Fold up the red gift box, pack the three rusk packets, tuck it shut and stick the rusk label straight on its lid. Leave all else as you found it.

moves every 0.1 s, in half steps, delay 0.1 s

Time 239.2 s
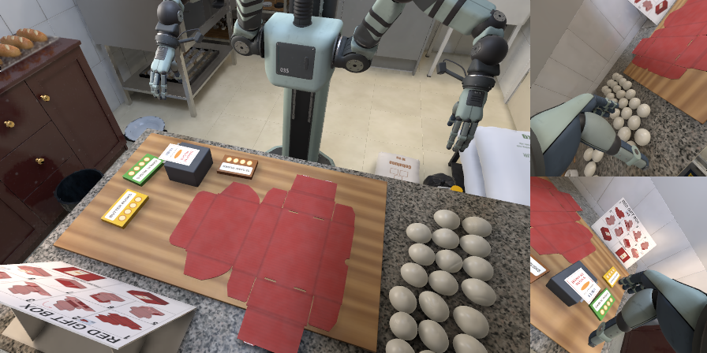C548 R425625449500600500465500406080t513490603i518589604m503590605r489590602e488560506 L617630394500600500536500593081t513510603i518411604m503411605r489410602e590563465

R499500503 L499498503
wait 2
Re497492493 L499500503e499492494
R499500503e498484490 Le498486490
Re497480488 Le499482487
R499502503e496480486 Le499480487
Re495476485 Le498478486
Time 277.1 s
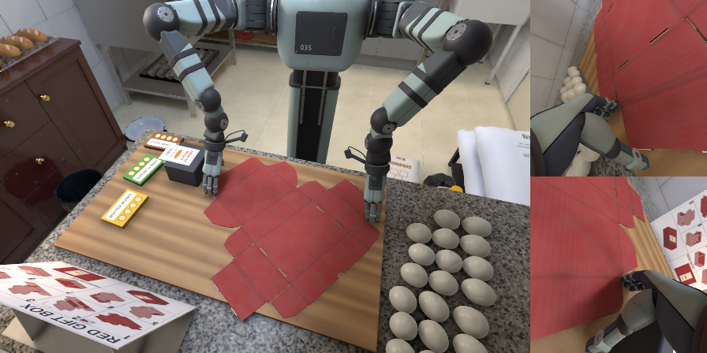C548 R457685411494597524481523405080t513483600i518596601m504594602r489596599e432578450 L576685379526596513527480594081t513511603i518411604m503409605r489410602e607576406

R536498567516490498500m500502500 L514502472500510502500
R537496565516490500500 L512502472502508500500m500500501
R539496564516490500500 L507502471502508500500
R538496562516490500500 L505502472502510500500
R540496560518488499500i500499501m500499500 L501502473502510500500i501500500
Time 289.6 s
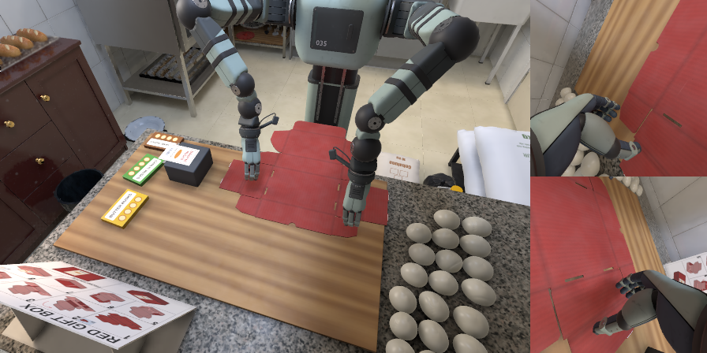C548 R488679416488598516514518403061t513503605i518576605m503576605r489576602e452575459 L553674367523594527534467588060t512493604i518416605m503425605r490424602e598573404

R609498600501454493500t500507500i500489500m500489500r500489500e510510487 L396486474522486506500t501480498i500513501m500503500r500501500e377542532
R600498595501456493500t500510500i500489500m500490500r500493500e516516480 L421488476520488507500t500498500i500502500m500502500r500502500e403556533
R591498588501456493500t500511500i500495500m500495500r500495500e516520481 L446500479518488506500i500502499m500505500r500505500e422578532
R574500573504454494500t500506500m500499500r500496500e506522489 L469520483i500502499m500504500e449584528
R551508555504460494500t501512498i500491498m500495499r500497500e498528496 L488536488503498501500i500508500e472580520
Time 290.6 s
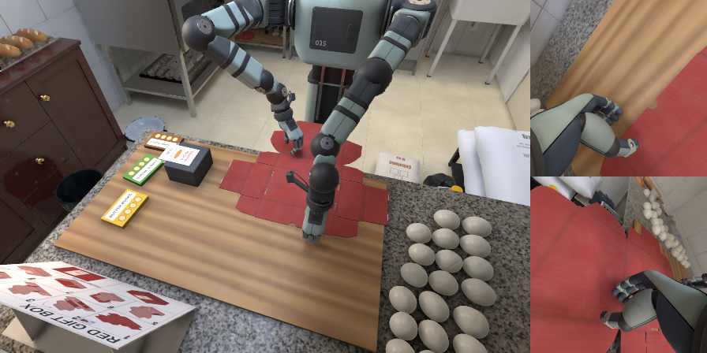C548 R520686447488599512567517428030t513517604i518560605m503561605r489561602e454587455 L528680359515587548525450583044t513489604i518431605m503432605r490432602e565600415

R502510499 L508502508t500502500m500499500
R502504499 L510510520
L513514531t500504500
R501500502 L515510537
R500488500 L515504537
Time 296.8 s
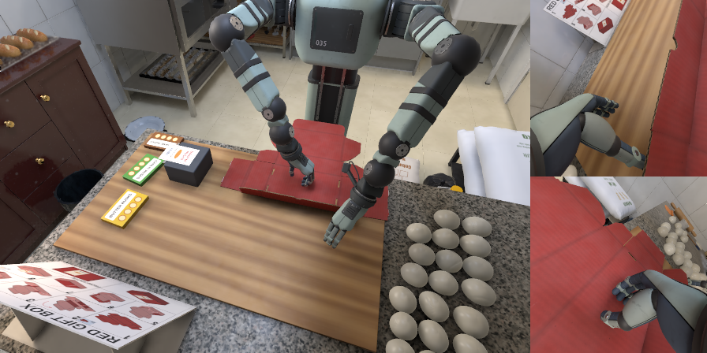C548 R523686409480597514593523470030t513518605i518561606m504560605r489561602e474582441 L547680357504599513572488568081t512510603i517411604m503410605r489410602e602582402

L528508577500498500500
Rm499512503 L517504582
L494502570
L470502553t502502500
Ri500506500 L454500541t502503499
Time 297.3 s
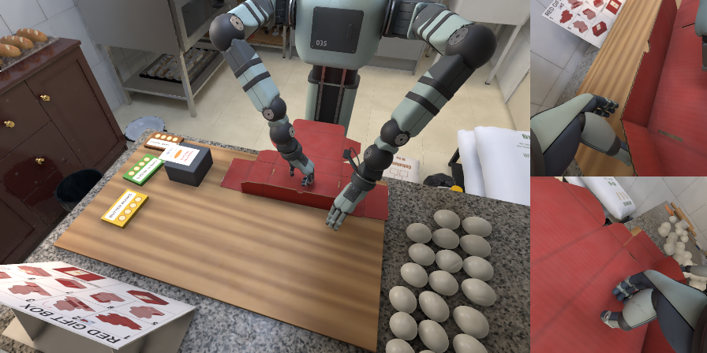C548 R523686409480597514592523470030t513518605i518561606m504560605r489561602e474582441 L550681372504599513571489569081t511509604i517411604m503410605r489410602e607577402

L443498524499502503500e465510499
L438498508497506503500t503501500e465516499
L439496493493516509500t503499501
Ri501504501m499513503 L442492485488524518500
L458494483489526522500
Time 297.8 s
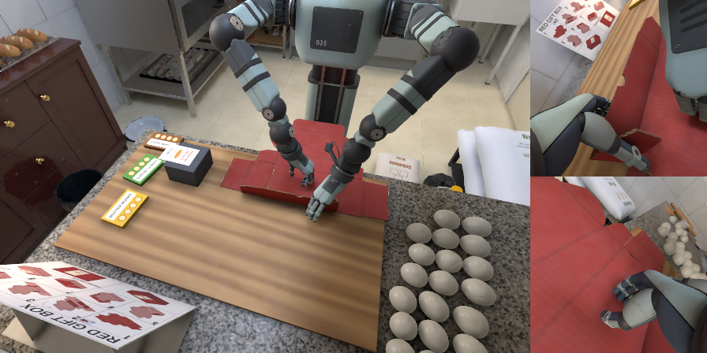C548 R523686409481597514593523470031t513518605i517563605m503560605r489561602e474582441 L535681377501599510576493565081t513512603i517411604m503410605r489410602e600579402

Ri501503501 L475498482491524519500t501499501
Rm499513502 L490500487494514511500t500498501
Ri501503500 L496500495498506505500
Ri500503500 Lt498497501
Ri500502500m499513502
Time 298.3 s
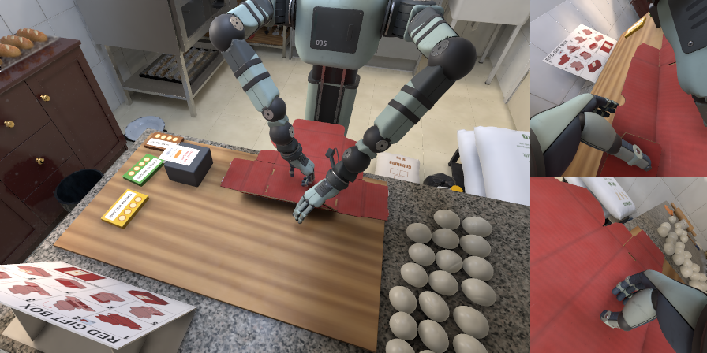C548 R523686409481597514593523470031t513518605i518562605m503561605r489561602e474582441 L528680373489599504586508551081t515512603i517411604m503410605r489410602e600583402

Lt498497501
Ri500501501
hold
Ri500500501m499512503 Lt498498500
L499500498
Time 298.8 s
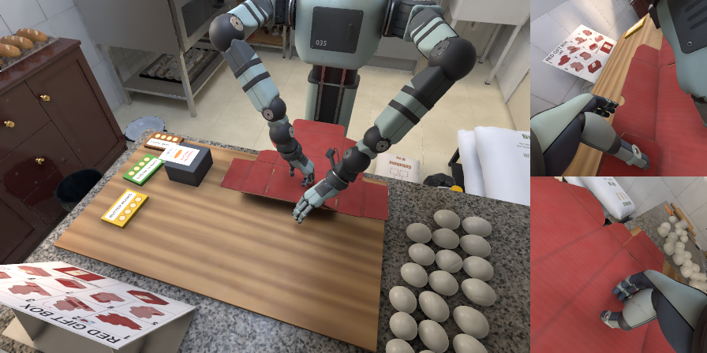C548 R523686409481597514593523470031t513518605i518562605m503562605r489561602e474583441 L528680373488599504586508551081t514510603i517411604m503410605r489410602e601583402

Lt498499500
hold
Rm500511503 Lt499500500
Ri501500500
Ri500499500
L508490503499490498500t500495502i500503501m500503500r500503500
Rm500511503 L522472511501474493500t500495501i500506501m500507500r500507500
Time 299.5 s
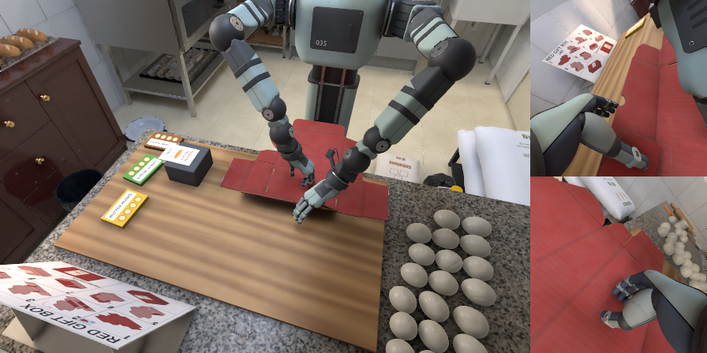C548 R523686409481597514593523470031t513518605i518561606m503561605r489561602e474583441 L528680373489599504585508552081t513510603i517411604m503410605r489410602e600583402

Rm500511503 L535452516502466490500t500496501i500509501m500510500r500510500
L545434520504468490500i500510501m500511500r500511500
L559436517504474490500i500510500m500511500r500511500
L574452511503482492500t500497501i500501500m500499500r500505500
L586472508509486501500t500484502i500505501m500501500r500502500e582478514
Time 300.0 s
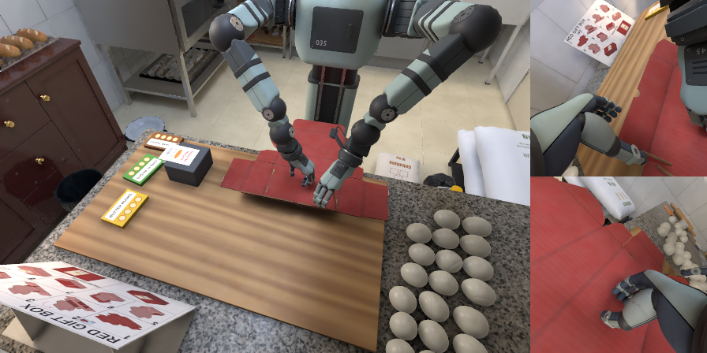C548 R523686409481597514593523470030t513518605i518561606m503561605r489561602e474583441 L541666377496600505569500572069t513506604i517424606m503425605r489425602e607568404

L591488510516486517500t500498500i501500500m500502500r500501500
R496506512503500503500i499499499m500510503 L591502516523484536500t500498499i500503499r500503500
R498494522503498503500 L590510523532480552500t500500499m500505500
R504488524504490500500 L585514532536478561500t500494500i500503500m500504500
R507486517504476498500 L580516542538476565500t500492500i500506500
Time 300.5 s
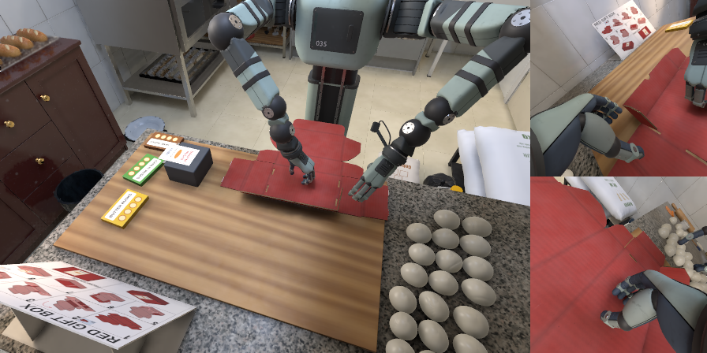C548 R523684411480597515593523473034t513518605i517560605m503569608r489561602e474581442 L566665382459588525554502584058t513498605i518427605m503428606r489428602e647576415

R513490501505464496500i500501501m500499500 L569518556535478563500t501473498i500517499m500508499
R521496483508454494500m500492498 L555522566533478560500t500501500i500501500m500501500
R522500476510448492500m500491497 L548528584527480549500t500503500m500499500
R521500476508448492500m500493498 L545532609517482536500t500505499i500496500m500501500r500505500
R514504486506460493500 L539534627510482528500t500502499i500498500m500499500r500502500
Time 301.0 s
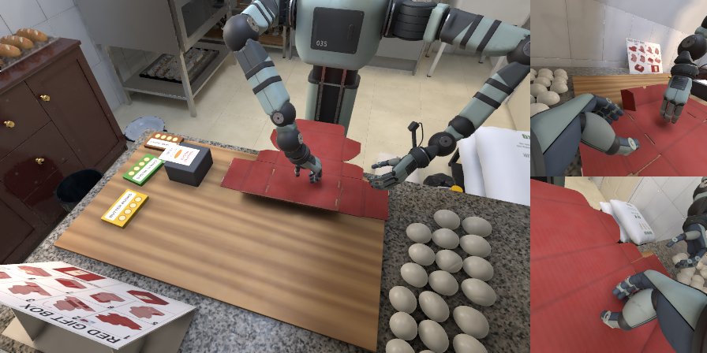C548 R528683408480597513598519511031t513518605i517561606m503563606r489561602e483582438 L579670400421552532538501593047t513491605i518431605m503430605r489428602e664592429

R506514498503480497500 L536534628508484525500t500501500i500498500m500499500r501500500
R499522503 L533538621508488525500t500503500r500498500
R496522502 L527538606509494527500
R496520500 L519540594508498529500
R494520500r500501500 L512542577507500527500
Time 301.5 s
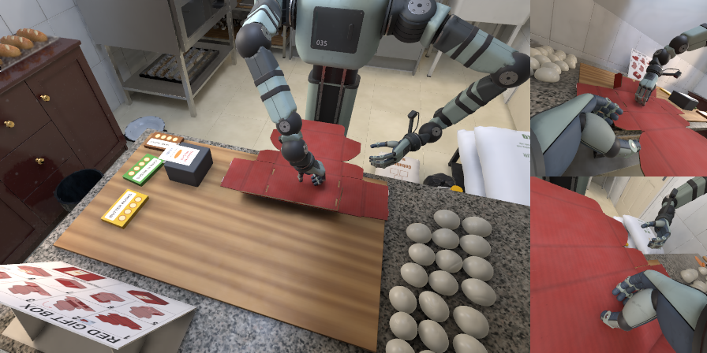C548 R530686407481598512596515525029t513518605i517561606m504559604r489559602e491586436 L588679431408529526527501596050t513492605i518429605m503430605r489429602e665608434

Rr500502501 L506544562509500527500
Ri501501500m499504502r500503501 L499548550508502525500e479590559
Rr500504501 L489560541508502525500e484588587
Rm499505502r500505501 L480566534507500523500e476588599
Rm499506503 L447550533507498517500e470568579
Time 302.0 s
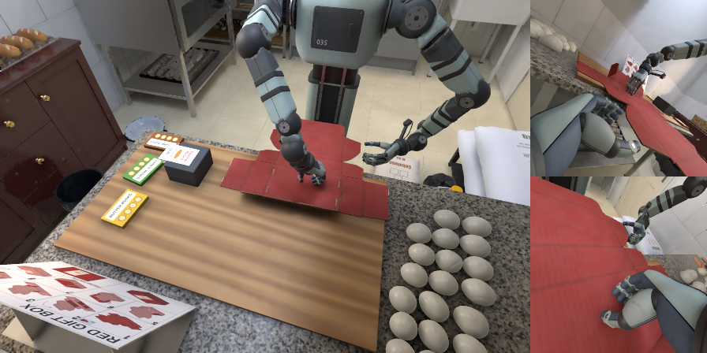C548 R530686406482598512596515525028t513518605i518560605m504558604r490559601e491587436 L588694447404501528528501596050t513492604i518429605m503430605r489429602e655640452

Rr500506502 L411528530504498509500e472544548
Rm499507503r499506502 L393506525502498506500e476530525
Ri500501501m499507504 L399490522502500506500e474522506
Rm499508504r499506502 L436488513e482514499
Rr499506502 L476496504
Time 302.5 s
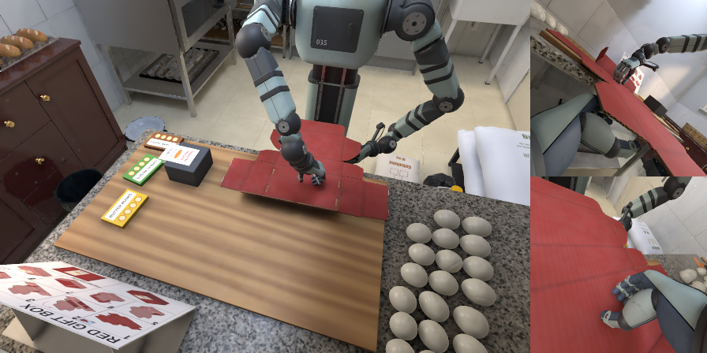C548 R530686406482598511596515525029t513518605i518561606m504559604r490560602e491587436 L565696453404493527527500596050t513492604i518429605m503430605r489429602e648648459

Rm498508504r499507502 L496500500500500500500
hold
Ri500501500m498509504
L499496498
Rr499508502 L494476490
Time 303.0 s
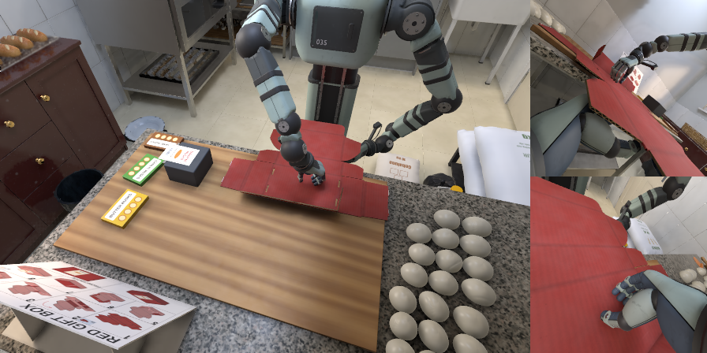C548 R530686406482598511596515525029t513518605i518561606m503559604r490560602e491587436 L564695453404493527527501596050t513492604i518429605m503430605r489429602e648648458

Rm498510504 L486452482
L482446473494500496500
Ri500500499m498511504 L480454463488500492500
Rr499508502 L478464453484496487500
Ri500499500r499509502 L477472445480490484500
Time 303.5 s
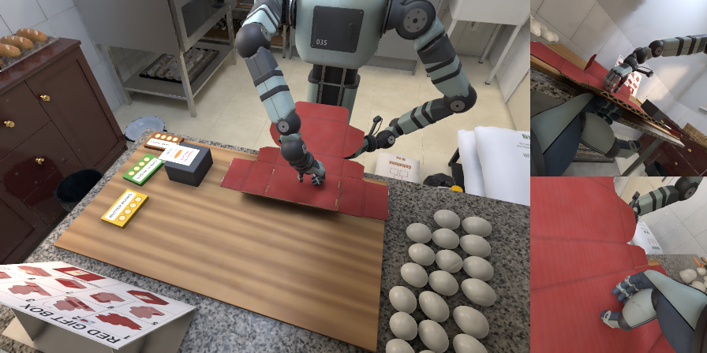C548 R530686406482598511596515525029t513518605i518561605m503559604r490560602e491587436 L560685447404498527527505596049t513492604i517431605m503430605r489429602e652641450

Rm498512504 L477478445481482480500
L476484447484474476500
L475488456489468479500i501497500e494510507
L477490464496462480500
Rm499512505r499509501 L481490469503456481500i501496500
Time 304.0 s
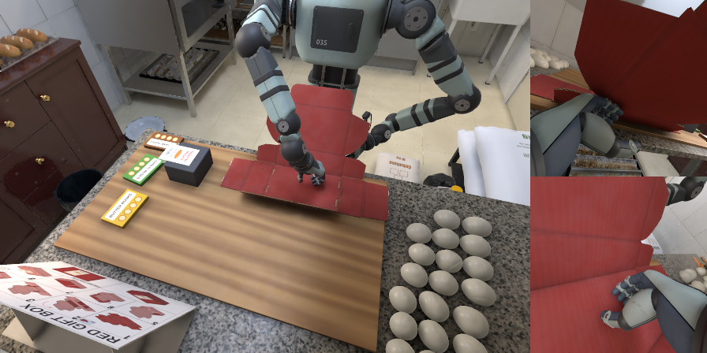C548 R530686406482598511596515525029t513518605i518560605m503560605r489560602e491586436 L555681434402519504507514599049t513492604i518431606m503430605r489429602e653639446

R495520504502502506500m499513505 L483488470509454481500
R495520504r499509501 L492490471514454488500i500497499m501498500e473540546
L506492467517456493500i500495499m501498500e480536560
Rm499513504 L537496465516458496500e503520564
L565500462513464495500i501493500e523500560
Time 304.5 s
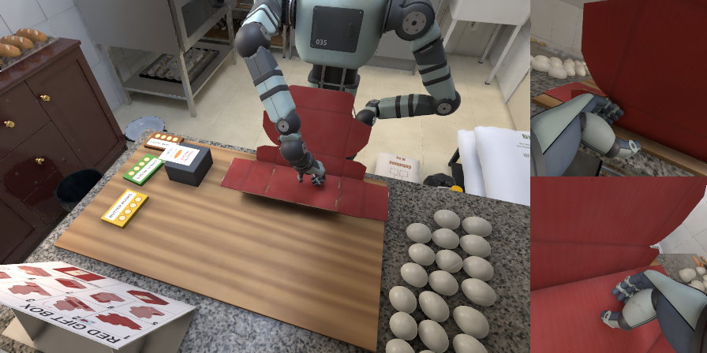C548 R530686406482598511596515524029t513518605i518560605m503560605r489563602e491586436 L554679426410532469469503595048t513492604i518432605m504431605r489429602e646649457

Rm499513504r499505501 L563502463507472495500e524492548
Rr500505501 L543500467503480497500i501492500e514494533
Rr500504501 L512498467501490497500m499500500e502502516
Rm499514504 L487496464499500498500i501491500e494506496
Rr500504501 L470496465500508500500e492504480
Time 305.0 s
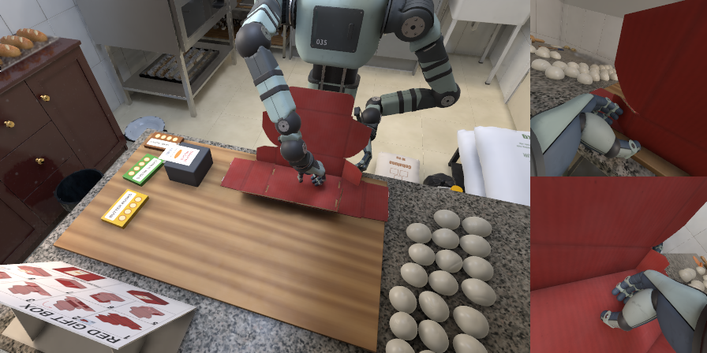C548 R530686406482598511596515524029t513518605i518560605m503560605r489563602e491586436 L564678417418537456452500588051t513492604i518428605m504429605r489429602e650648467

Rr500503501 L464500471500514500500
L462502481500522500500t502498500i500499500
Rm499515504r500502501 L463502489500530500500t502491500i499506501m500502500r500504500
L468502502500540500500
Rr500502501 L475502513500546500500i499506500
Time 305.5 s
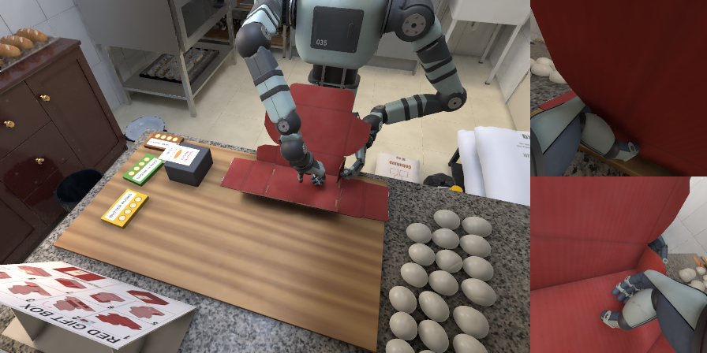C548 R530686406482598511596515524029t513518605i518560605m504560605r489563602e491586436 L555678413411537473471501596052t510492604i518426605m503429605r489431602e651646459

Rr500501501 L483504511502532499500i500504500m501504500r500502500
Rm499516504 Lt503493500i500504500
Lt502492499i500505499m500505499
Rm498517504 L496500502t502494500i500504500
Rr500501501 Lt501497500m500503500
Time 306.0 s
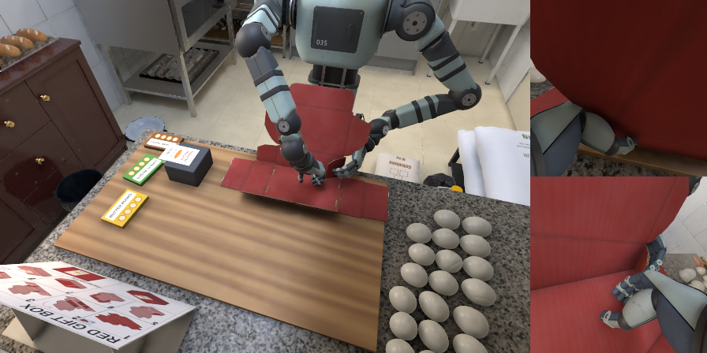C548 R530686406482598511596515525029t513518605i518560605m504559605r490563602e491586436 L553679415408537490489501599037t511484604i517434605m503434605r489433602e656639452

Rm498518504r499500501 L496500500500500500500t501499500i500499500m500501500
L496500500498508501500t502488498i500505500m500504500r500502499
Rm498518503 L493502499496522500500t502487497i500506499
L492504497496530500500t503484497i500508499m500506499r500503500
Rm498519503r500499501 L495504493496532500500t502485497i500507499m500507499
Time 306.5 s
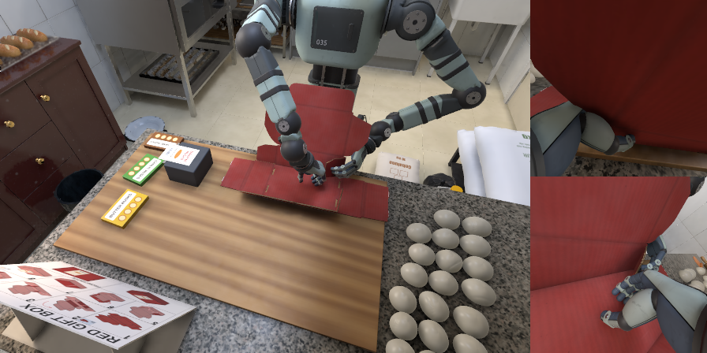C548 R530686406482598511596515525029t513518605i518560605m503559605r489563602e491586436 L552679415407537499500503600029t512480603i517439605m503437605r489435602e657637449

L498504494496532500500t502486497i500506499m500507499
L499504492494532500500t501486496i500506499m500507499r500503500
Rm499519503r500498501 L499504492500524500500t500485496i500506499m500506499
L500504489511514495500t499486496i500506499m501506499r500503499
Rm499519503r501497500 L501502487517506495500t499485495i500506498m501505499r501503499
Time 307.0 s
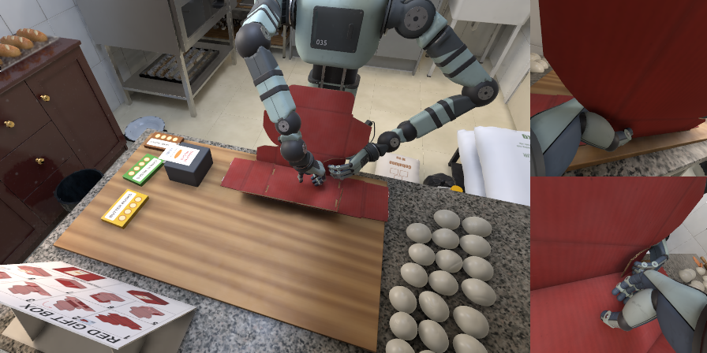C548 R530686406482598510596515525029t513518605i518560605m503560605r489563602e491586436 L551679416410537523526505596012t514471602i517447604m503445604r489438602e659630442

L499502483521500493500t499484494i500506498m500505499r501503500
Rm499519503 L500504485517498493500t499483493i500506498m500505499
Lt499483493r500502500
Lt499481492i500506498m500505499r500503499
L501504493t499480491i500507498m500506498
